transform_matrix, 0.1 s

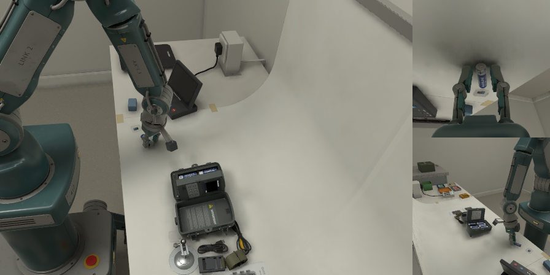R 344 146 17, -13 20 -97, -84 -54 1, 24. Base. Camera 348 -557 742, 16 69 -71, 98 -17 6
matrix: 0.522 -0.843 -0.132 0.344 -0.819 -0.538 0.198 0.146 -0.238 0.005 -0.971 0.017; gripper: 0.024
base: 0.000 0.000 0.000

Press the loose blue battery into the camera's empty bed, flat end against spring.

matrix: 0.523 -0.842 -0.130 0.344 -0.819 -0.539 0.198 0.146 -0.237 0.003 -0.971 0.015
